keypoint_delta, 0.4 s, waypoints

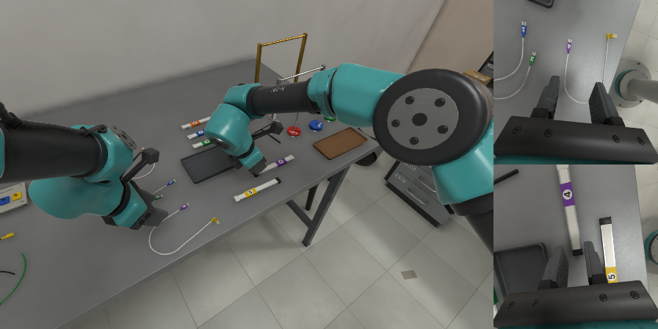R 53 524 492, 42 87 26, 52 0 -85, 27. L -184 482 305, 37 86 34, 67 0 -74, 45. Camera 575, 4 73 68, 100 -5 0

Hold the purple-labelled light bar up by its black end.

R508501504500499502501499502
